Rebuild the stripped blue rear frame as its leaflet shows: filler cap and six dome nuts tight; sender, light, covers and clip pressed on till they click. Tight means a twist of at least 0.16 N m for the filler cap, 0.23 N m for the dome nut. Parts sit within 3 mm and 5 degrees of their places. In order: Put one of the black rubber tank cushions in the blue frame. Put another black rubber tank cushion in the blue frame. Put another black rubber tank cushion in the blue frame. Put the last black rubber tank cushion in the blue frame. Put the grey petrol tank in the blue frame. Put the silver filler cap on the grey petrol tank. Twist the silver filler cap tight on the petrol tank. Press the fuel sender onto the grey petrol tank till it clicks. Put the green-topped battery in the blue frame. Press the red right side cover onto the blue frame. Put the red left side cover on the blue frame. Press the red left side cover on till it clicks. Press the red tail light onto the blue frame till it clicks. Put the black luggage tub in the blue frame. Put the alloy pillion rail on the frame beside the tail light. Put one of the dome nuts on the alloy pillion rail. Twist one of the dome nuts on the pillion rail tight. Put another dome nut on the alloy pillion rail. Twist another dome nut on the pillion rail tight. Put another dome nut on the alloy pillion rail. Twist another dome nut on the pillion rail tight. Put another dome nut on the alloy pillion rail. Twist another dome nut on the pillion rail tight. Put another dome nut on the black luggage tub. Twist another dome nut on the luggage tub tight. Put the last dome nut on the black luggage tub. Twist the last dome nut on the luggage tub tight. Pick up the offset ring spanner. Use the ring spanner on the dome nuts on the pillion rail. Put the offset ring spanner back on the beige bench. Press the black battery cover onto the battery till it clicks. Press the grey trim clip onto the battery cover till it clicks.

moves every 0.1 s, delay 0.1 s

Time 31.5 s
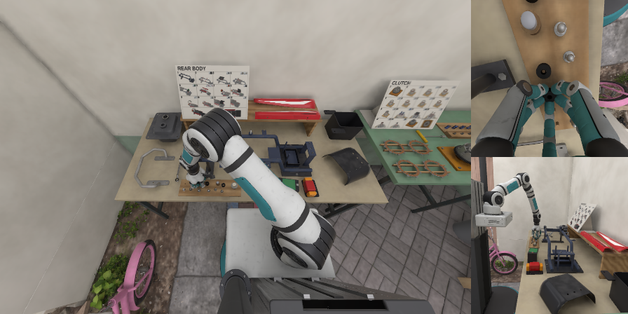C557 R447718348500600500408500461017t500483647i517495646m510513646r490513646l484495646e489571312 E500557

R508449506i486503493m491490493
R509445509500499500500
R511444510500499500500
R511443510
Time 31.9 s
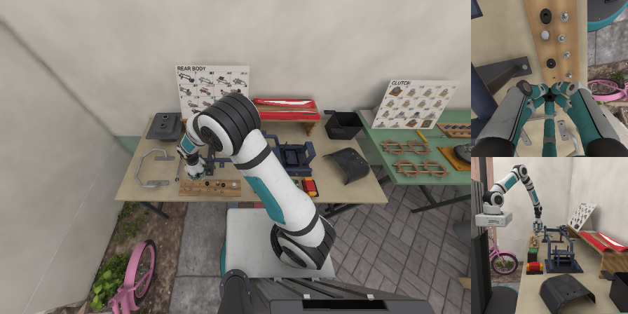C557 R449696351500600500408500460017t500483647i517495647m510513646r490513646l484495646e498558307 E500557

R512443510
R514448514
R517455517500499500500
R523467523i485503492r509490493l514502493
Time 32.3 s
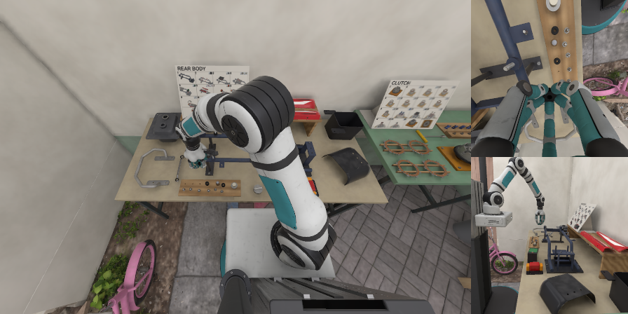C557 R455673357500600500408500460017t500483647i517495647m510513646r490513646l484495646e509546301 E500557

R528479527500499499500
R528492527500498499500
R524501524
R516506515
